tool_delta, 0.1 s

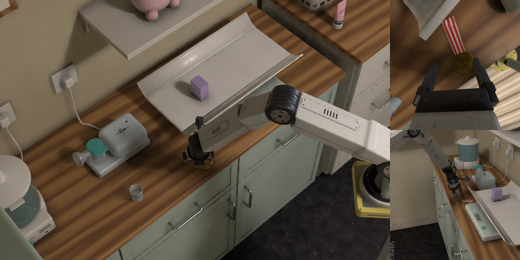R -36 1658 1088, -4 93 36, 100 0 9, 68. Camera 1687, -2 81 59, 100 3 0

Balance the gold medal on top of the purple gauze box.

R495516507499500502500
